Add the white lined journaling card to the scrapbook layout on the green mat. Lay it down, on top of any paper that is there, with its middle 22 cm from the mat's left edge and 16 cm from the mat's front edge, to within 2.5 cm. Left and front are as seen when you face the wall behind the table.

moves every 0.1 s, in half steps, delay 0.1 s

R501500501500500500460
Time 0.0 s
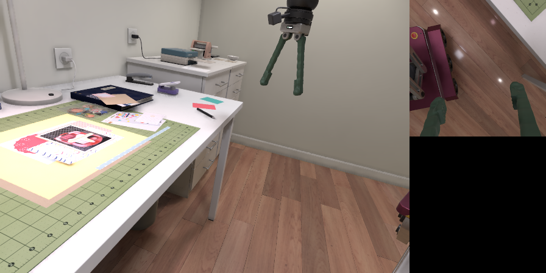C523 R552528415499600500438499578096e590404364

R494500505501506504460
R486504508502518509460
R474506510504526513460
R463510515504526516460
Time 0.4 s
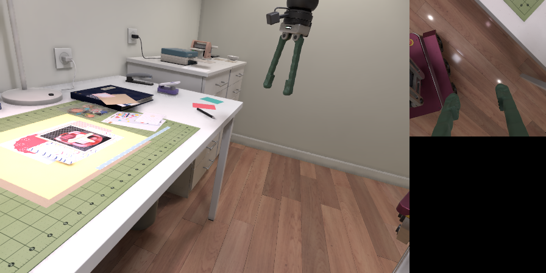C523 R550529416495600502445496583048e590404364

R452512519504528516463
R444514522504530516500
R437516523505530517500
R434516526505530517500
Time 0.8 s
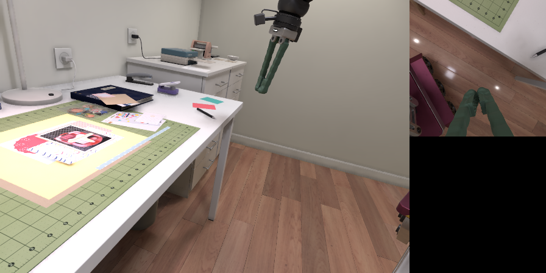C523 R538532420485599507465488593000e588407366

R434516528505530517500
R431516528505532520500
R432518527505532520500
R432518527506534519500
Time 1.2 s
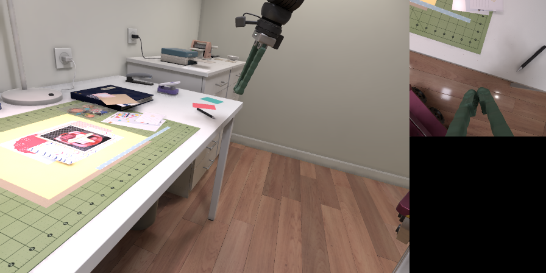C523 R523535425474596514490483598000e582411368

R432516527506532519500
R431516525506532519500
R434516528506534519500
R432516527506534519500
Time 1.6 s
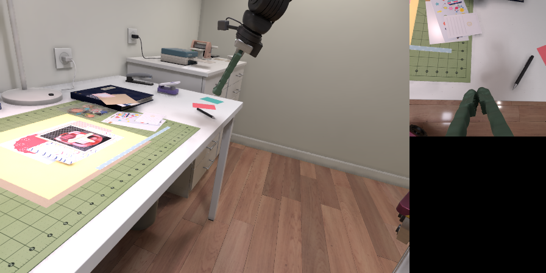C523 R508539430467591525516479596000e574417369

R432516527506532519500
R434516526505532520500
R435518527505534520500
R435520527506534519500
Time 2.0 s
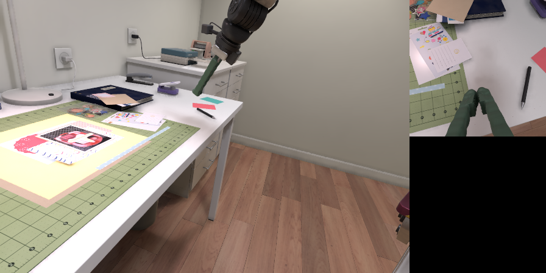C523 R493543436463585537543481588000e564424368

R434522526506532519500
R437524526505532517500
R441526527505532517500
R441528524508532517500
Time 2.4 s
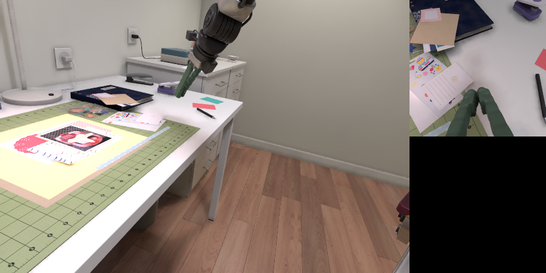C523 R479548442463579549565485574000e549436362

R450530522508532517500
R455530519506530516500
R464526517506530516500
R470524514505528517500
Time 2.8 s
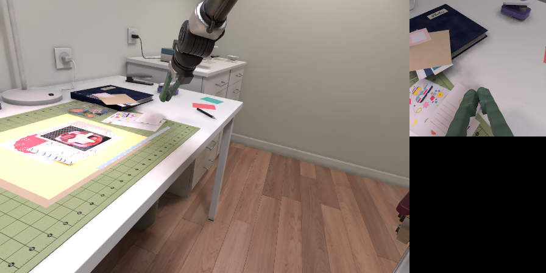C523 R467554446467573560582491557000e534454351

R477522510505528517500
R485518511505528514500
R490510504504518510500
R500504500503508506500
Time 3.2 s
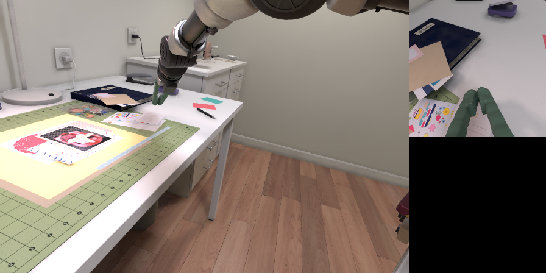C523 R461559448472568568592499539000e525474340

hold
R508500503
hold
R502506509
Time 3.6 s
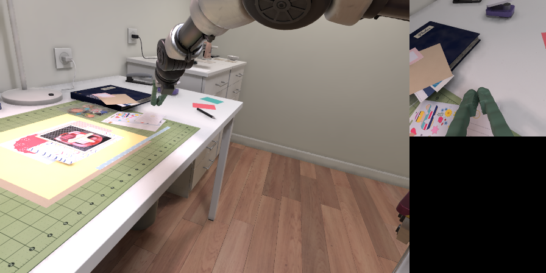C523 R461559448472567569593501537000e524477338

R498514515
R493524522
R489530524
R494532517
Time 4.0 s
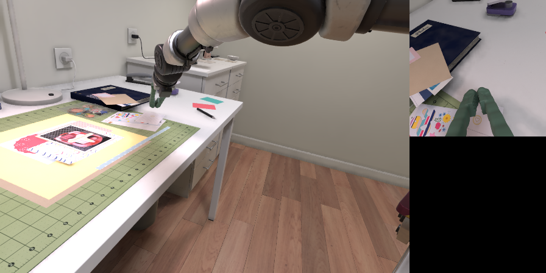C523 R459562451472567569593501537000e525483341

R500530508
R503524503
R504518502
R505510506
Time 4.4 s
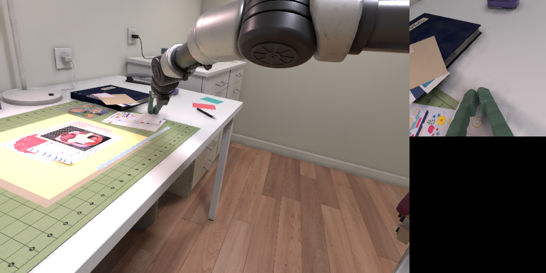C523 R458569453472567569593501537000e526491345

R508508509500500500500
R508508517
R510508526
R511508533
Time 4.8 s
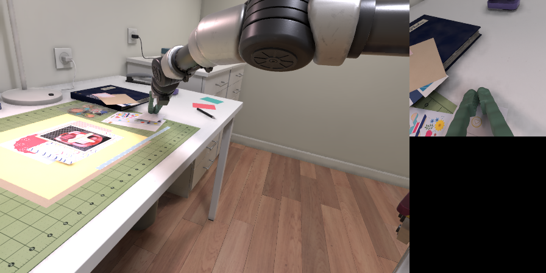C523 R458569455472566570593501537000e527493346

R513508537
R513508537
R511508530
R510508520
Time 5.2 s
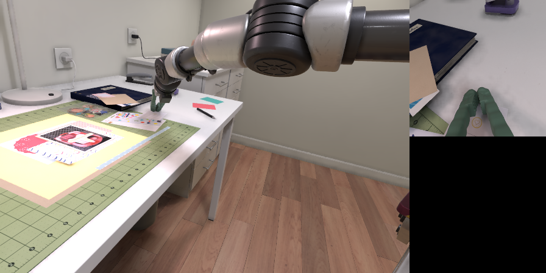C523 R459569462472566569593501537000e530496353

hold
hold
R510508502499498499500
R515506502499486499500
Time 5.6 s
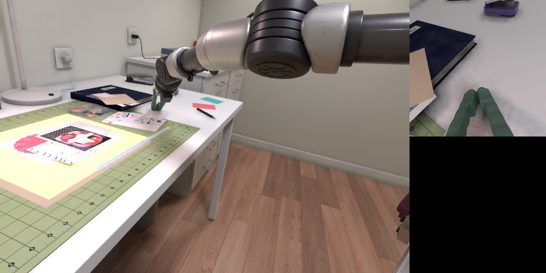C523 R459569464472566569593501537000e531497356

R523508498497476500500e494448497
R531510496497478500500
R530512491499482499500
R533520491497484497500
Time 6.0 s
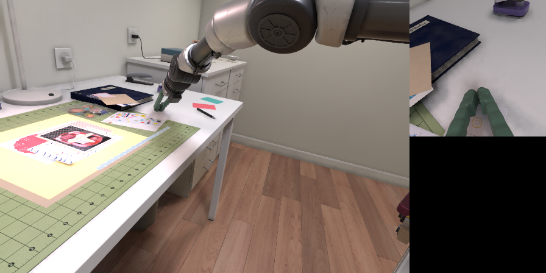C523 R461568463462566565587500550000e532485359

R532518490496484498500
R535524487494484497500
R529520484494482497500
R528518483496480498500
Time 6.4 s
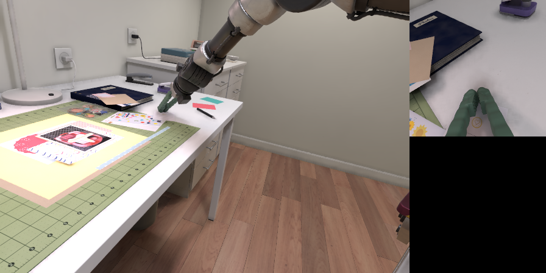C523 R465568462455566561581500559000e542471374

R526516484496478498500
R536516480496474498500
R545516475496466498500
R552516471496462498500
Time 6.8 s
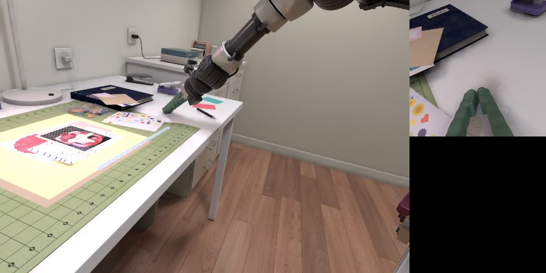C523 R471568459446566553570500571000e558465389

R552516471497460500500
R552516468497458500500
R554516470496458498500
R552516471496458498500
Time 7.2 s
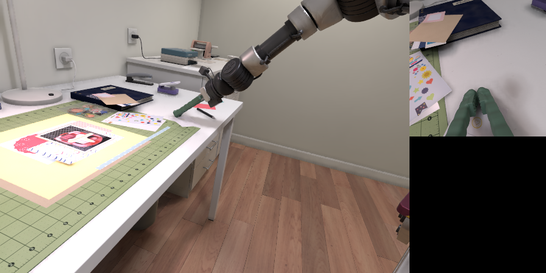C523 R481568454434565536548500588000e583466404

R552516471497458497500
R555516471499458499500
R554516473497460500500
R548516475496462498500e546532509
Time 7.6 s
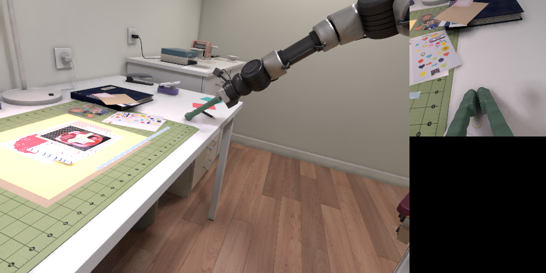C523 R491568449426565517521499598000e605473412

R541516476497462497500
R532516479499464499500
R523514481499466499500
R515502486500474497500
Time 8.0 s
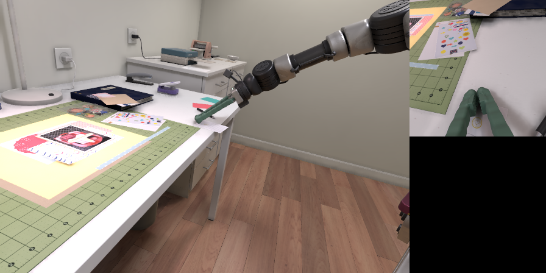C523 R499568445424565497496500600000e617480414

R503484489
R493476490500496497500
hold
hold
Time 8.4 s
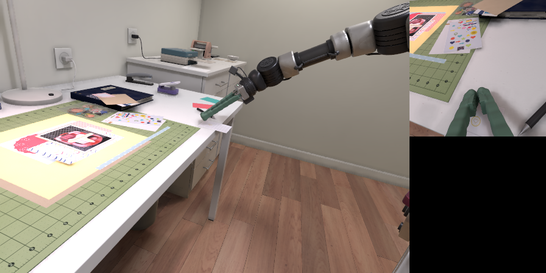C523 R503565446425565490488501599000e616479414

hold
R501496501
hold
hold
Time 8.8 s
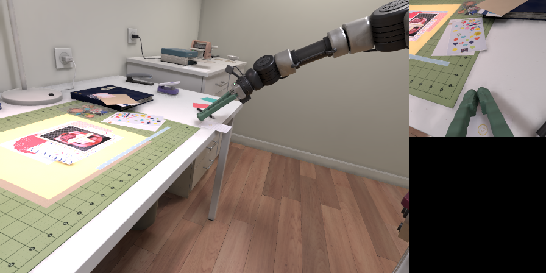C523 R500564444426566491487500599000e614478414

R500498500
R496498496
R497498497
hold
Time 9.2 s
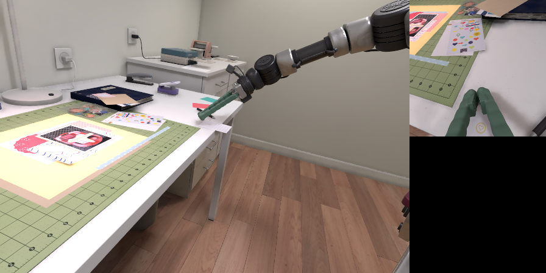C523 R501564444426566490487500599000e614477414

hold
hold
R506512495
R513522493
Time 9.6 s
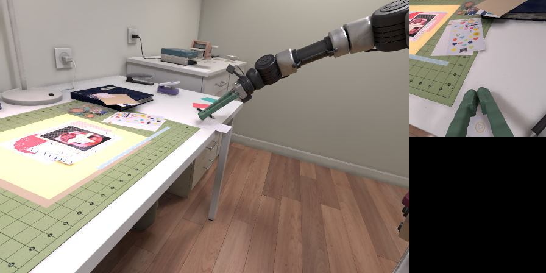C523 R501564445425566490487500599000e614477414

R512524495
R504520496
R499512499
R494510500
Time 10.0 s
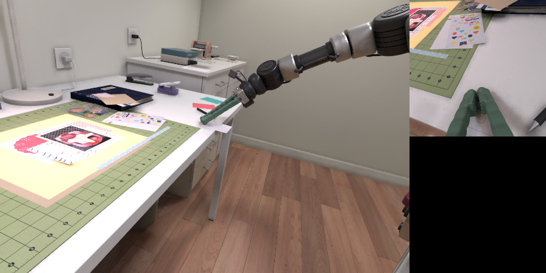C523 R503568444425566491488500599000e616480414

R490510501
R489508502
R492492500
R496476498
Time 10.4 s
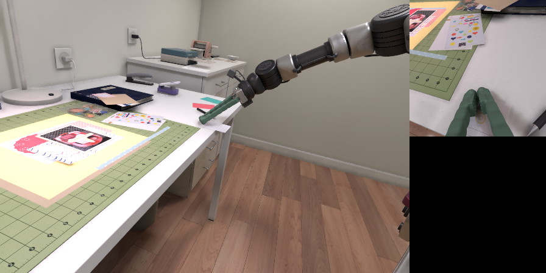C523 R502568444425566490487500599000e615480414

R496474498
hold
hold
hold
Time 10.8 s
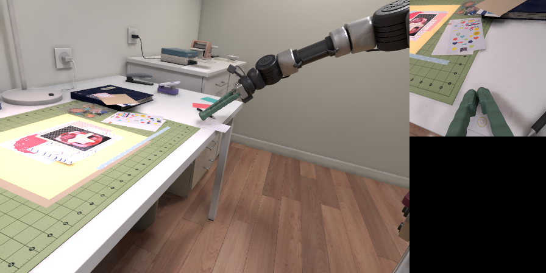C523 R502564444426566490487500599000e615477414

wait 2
R497500497
R495502494
R493502493
hold
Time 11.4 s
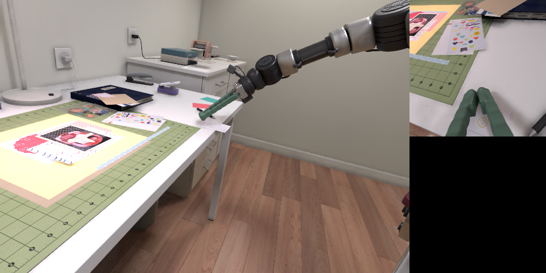C523 R501564444425566490487500599000e615477414

hold
hold
R510502496499510490540
R524502494498520480540
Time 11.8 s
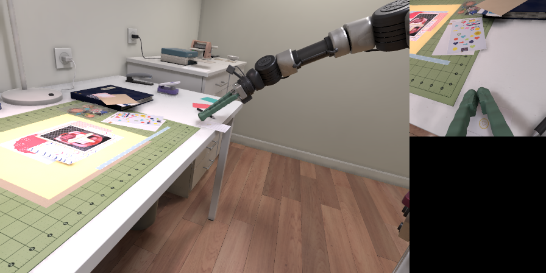C523 R501565444426567491488501599000e614477414

R536500489497524473540
R547502489496526472540
R554502488497526470540
R556504487497526470537
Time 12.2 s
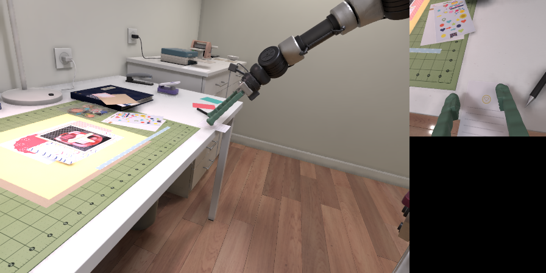C523 R510565442439579501507504600068e608459410

R549512488497526470500
R536524492496526469500
R520530495496524472500
R509528498497522473500
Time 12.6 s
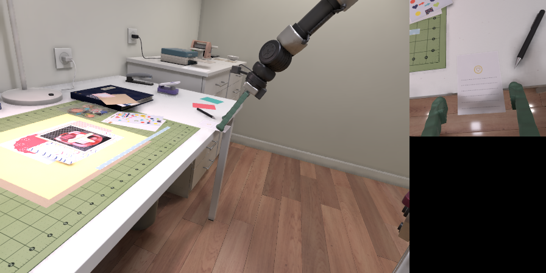C523 R520569440458590509527503596093e594444401

R504524499499514482500
R499518499500506492500
hold
hold
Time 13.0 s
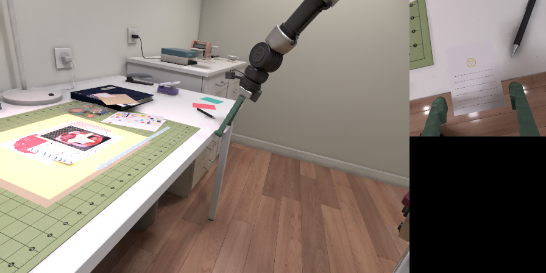C523 R521573440468594511535501594093e580443395

hold
hold
hold
R499500499500502500481
R497502497
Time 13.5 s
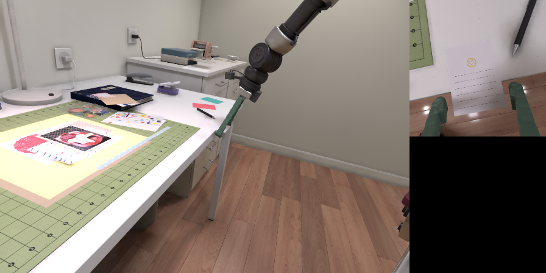C523 R521574440468594512535501594093e580443395

R496502496
R497500497500500500497
R497500497
R497498497
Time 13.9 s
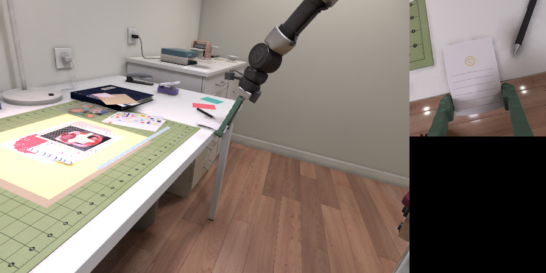C523 R520574440468594512536501593071e580443395

R497488497
R497474497
R492458491
R484450485
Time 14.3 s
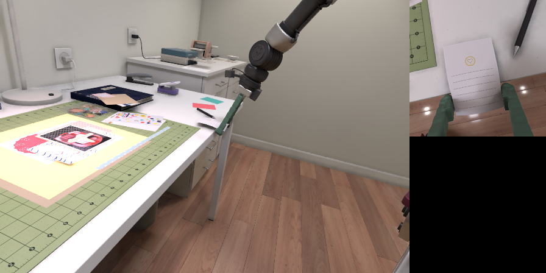C523 R520571439468594512536501593071e580441394

R478464476
R477482472
R482494481
hold
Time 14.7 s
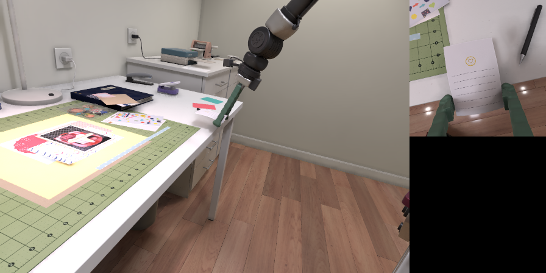C523 R516563435468594512536501593071e578435389

hold
hold
R485498484
R472498469
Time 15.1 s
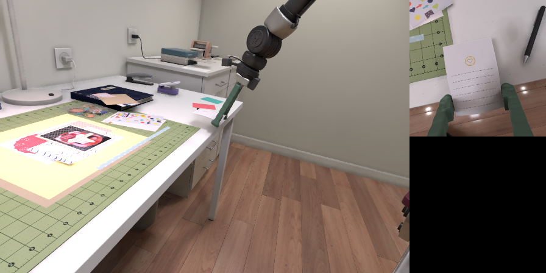C523 R516563434468594512536501593071e577435388

R454498453
R445498440500500497500
R434498428
R427496420
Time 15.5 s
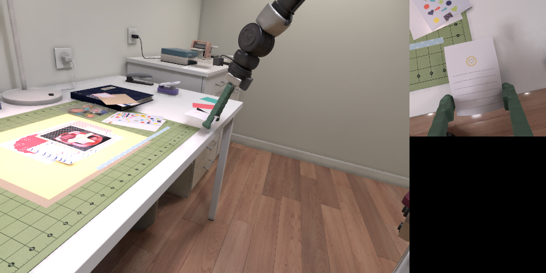C523 R507563425468594512536501593071e570434382

R424496420500500497500
R424498418499500496500
R424498418497500494500
R424498418497500494500
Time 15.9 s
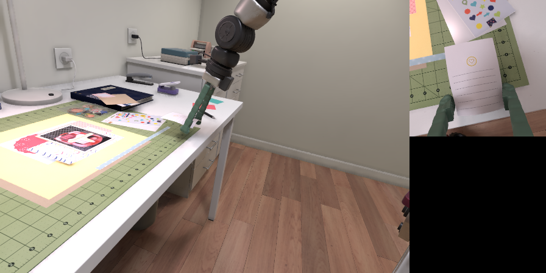C523 R492562408470595511536500593071e556433369

R424496418499498493500
R426496419499500493500
R427496420497500494500
R430496423497500497500
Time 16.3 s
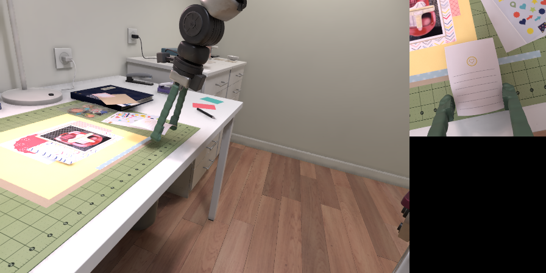C523 R475562389475596510535500594071e544436354

R434492428497500497500
R442488431496500496500
R449482436494500497500
R442484434497500497500
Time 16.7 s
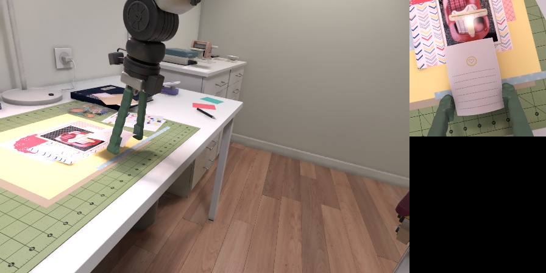C523 R458562370480598508535499594071e537440344

R431498419499498496500
R430502421499498496500
R441504432499500496500
R457506450497500497500
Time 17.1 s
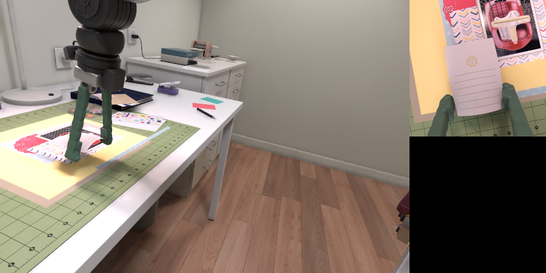C523 R444561355484598506535500594071e530450334

R469520463
R479532471499500499500
R493530487499500499500
R501522499
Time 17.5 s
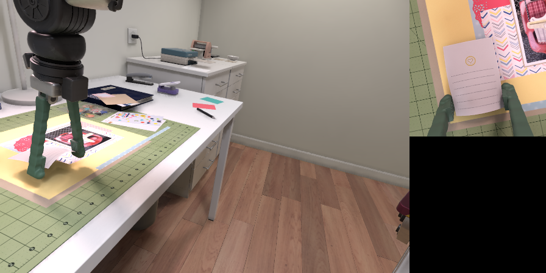C523 R435565345486599505535500594071e525463329

R504512502
hold
hold
hold
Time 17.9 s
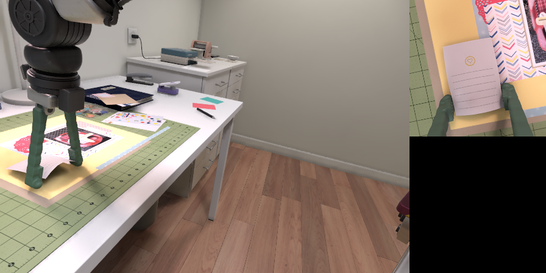C523 R435569345487599505535500594071e524466329

hold
hold
R510498502
R511496503
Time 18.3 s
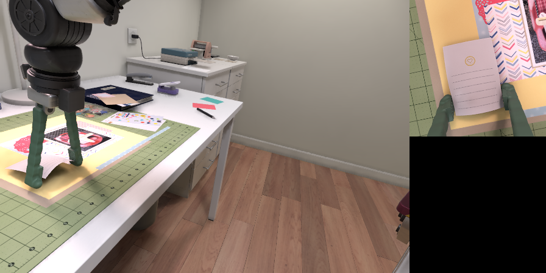C523 R435569345486599505535500594071e524466329

hold
R507498502
hold
hold
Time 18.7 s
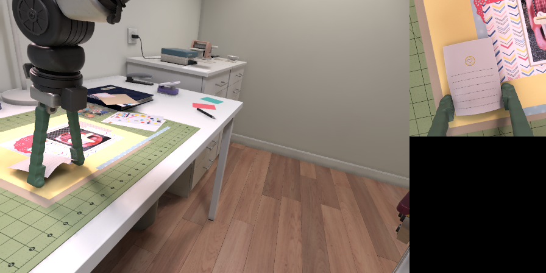C523 R436568345486599505535500594071e524464329

R507502502498500491500
R510508499494500484500
R513508499495500488500
hold
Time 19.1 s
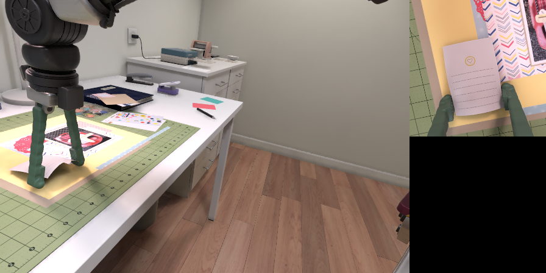C523 R436569345492600503535500594071e523472330

hold
hold
hold
hold
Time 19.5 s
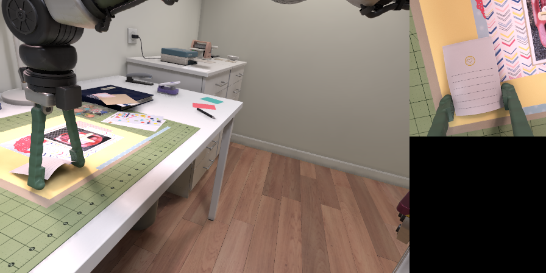C523 R436569345494600502535501594071e523474331

R510500502500500500521
hold
hold
hold
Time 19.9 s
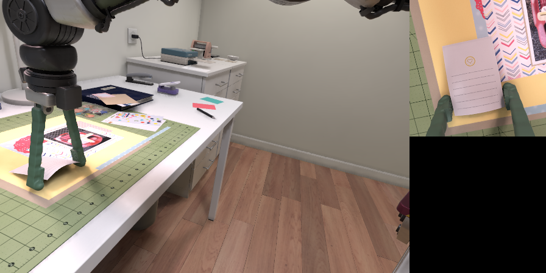C523 R436570345494600502535501594085e523474331

hold
hold
R510488499
R511470498
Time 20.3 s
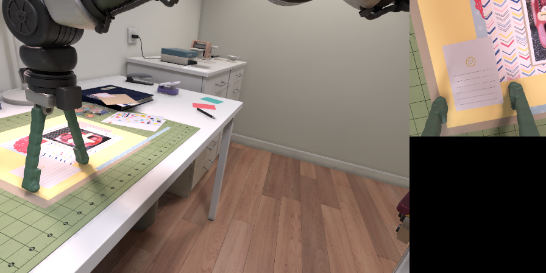C523 R436570345494600502535500594092e523475331

R519448497
R530434494
R537430490
R540436488
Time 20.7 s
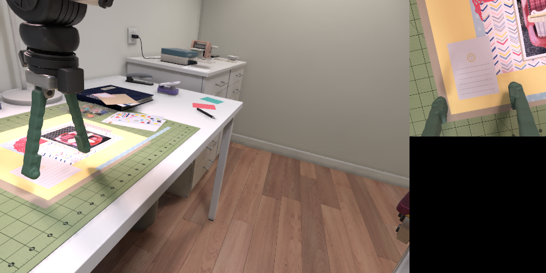C523 R439560344494600502535500594092e525462330

R536450489
R529462493
R519478497
R510490499
